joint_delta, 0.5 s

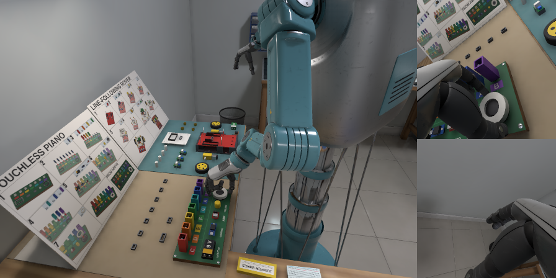R joints 64 36 -78 94 35 -68 64, 542 -165 255, 0 0 -100, 100 0 0, 96, tips 15 -12 123, 21 106 124, 4 106 125. L joints -40 30 -22 114 -33 -72 108, 141 332 35, 0 -1 -100, -51 -86 1, 35, tips 16 -12 125, 15 -81 125, 6 -43 70. Torso joints 494. Base. Camera -376 774 668, 67 -52 -53, -62 -78 -2

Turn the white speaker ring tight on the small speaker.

R499499499500498499501500 L546380560478519366564491t499494500i500506500m500499503 T501 B500500500
